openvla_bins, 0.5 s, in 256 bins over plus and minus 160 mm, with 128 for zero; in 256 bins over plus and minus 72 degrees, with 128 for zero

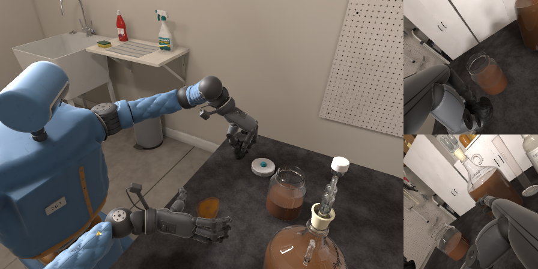R 12 186 720, 68 -28 68, 73 38 -57, 96, tips 17 -37 106, 32 130 106, 6 131 107, -20 131 104. L 135 42 869, 7 83 56, -96 -10 27, 13, tips 15 -18 124, 23 -47 123, 6 -49 126, -14 -43 56. Camera 722, -2 -82 -57

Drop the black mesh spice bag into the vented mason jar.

128 128 128 128 128 128 255 128 128 128 128 128 128 128 128 128 128 128 128 193 121 73 127 132 124 0 128 128 128 128 128 128 128 128 128 128 128 128
